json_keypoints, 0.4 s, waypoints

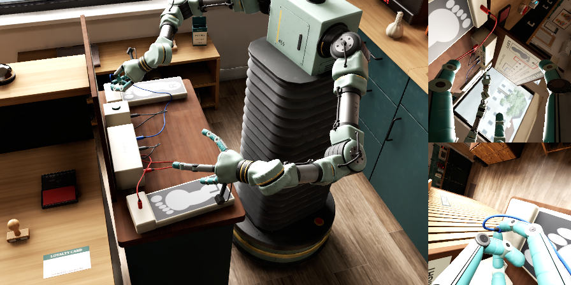R 649 -367 80, 71 -39 -58, -51 29 -81, 18, tips 0 28 99, 12 2 142, -11 2 142. L 630 284 231, 44 -85 -28, 86 30 42, 142, tips 0 82 147, 71 -41 147, -71 -41 147. Base. Camera 1048 1059 1122, -38 -62 -68, -87 50 3
{"right": {"points": [563.3, -319.3, 149.7, 658.1, -372.0, 95.0, 639.0, -361.2, 64.4], "thumb": [0.0, 28.0, 99.4], "index": [11.5, 1.8, 142.2], "middle": [-10.7, 2.2, 142.0]}, "left": {"points": [577.6, 386.5, 264.9, 699.6, 308.5, 264.9, 560.8, 259.9, 196.7], "thumb": [0.0, 82.0, 146.6], "index": [71.1, -41.0, 146.5], "middle": [-71.1, -41.0, 146.6]}, "base": [0.0, 0.0, 0.000]}

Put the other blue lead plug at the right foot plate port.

{"right": {"points": [562.7, -318.4, 139.4, 653.8, -368.8, 78.7, 642.0, -362.2, 59.9], "thumb": [0.0, 28.0, 99.5], "index": [-3.4, 0.3, 134.4], "middle": [3.7, 0.2, 133.9]}, "left": {"points": [577.6, 387.1, 264.8, 699.6, 309.2, 264.8, 560.9, 260.5, 196.6]}, "base": [0.1, 0.3, 0.000]}
